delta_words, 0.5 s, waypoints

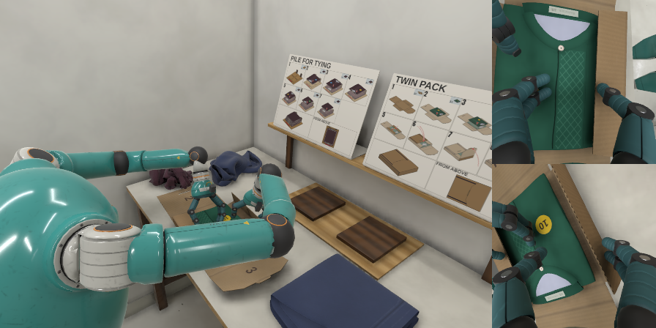R 0 695 919, -29 90 32, 96 26 12, 86, tips 0 -51 146, 12 49 147, -12 55 147. L -139 709 912, 16 87 -47, -84 -12 -52, 69, tips 0 44 145, 12 -43 146, -12 -43 146. Base. Camera 757, 0 47 89, 100 1 0

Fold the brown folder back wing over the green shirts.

R left 3 up 2 near 1 tipaway 0 close 5t500500500i500500500m500489500 L left 2 down 7 near 1 tipleft 1 open 1t500499500i500500500m500497501
